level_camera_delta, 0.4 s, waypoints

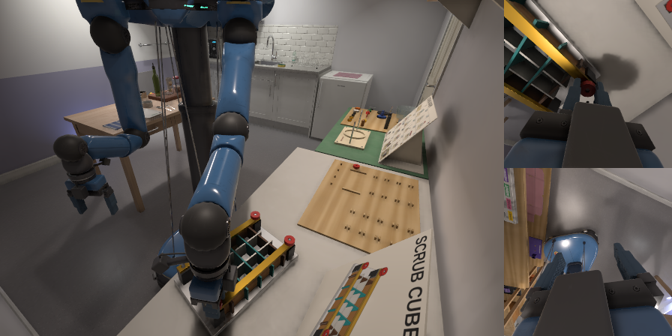R -498 520 574, 0 100 0, -100 0 2, 94. L -71 494 262, 0 100 0, -16 0 -99, 28. Base. Camera 1400, 1 53 85, 100 -1 0

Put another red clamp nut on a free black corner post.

R500499500 L499500501499596500472 B500500500
